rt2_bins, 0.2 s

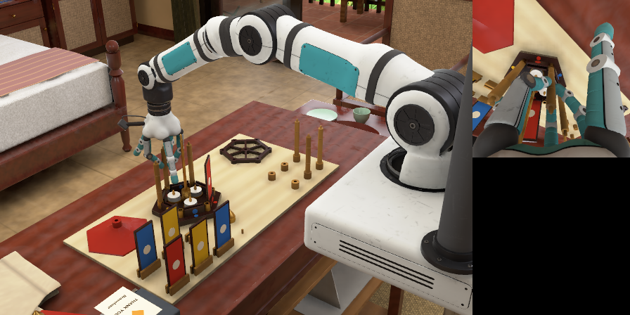R 761 -73 124, 0 0 -100, -24 -97 0, 7, tips 0 -13 145, 97 -32 142, 7 9 146, -6 9 146, -96 -31 142. Base. Camera -240 844 875, 56 -68 -49, -78 -62 -4

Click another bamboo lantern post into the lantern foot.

0 128 128 123 128 128 128 249 128 128 128 128 128 128 128 128 128 127 127 128 128 128 128 128 128 128
